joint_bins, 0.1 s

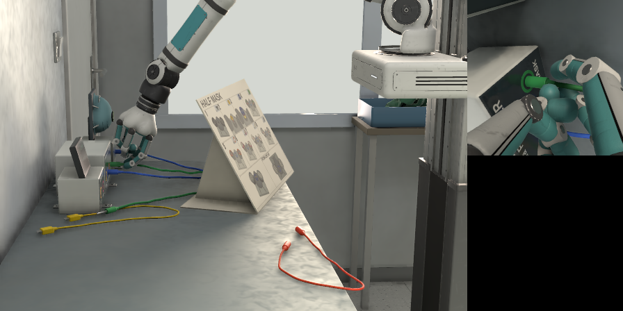R joints 17 64 79 29 14 -157, 759 -179 55, 44 -1 -90, -36 91 -19, 26, tips 0 31 90, 21 -7 147, 12 19 147, 8 -5 125, 18 3 106. Torso joints 850. Base. Camera 616 1827 515, -8 -97 -22, -100 8 1

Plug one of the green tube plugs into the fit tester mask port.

128 127 129 128 128 128 45 128 128 128 128 128 128 128 128 128 128 128 128 128 128 128 128 128 128 128
